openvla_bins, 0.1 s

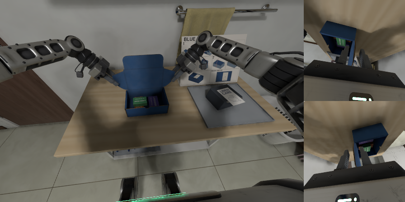R 111 -129 556, -57 60 56, 12 74 -67, 33. L -184 -104 532, 57 50 66, -12 -74 66, 33. Base. Head -6 49. Camera 473, 0 -66 -75

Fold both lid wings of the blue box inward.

128 130 127 128 137 139 0 129 130 127 128 119 117 0 128 128 128 128 128
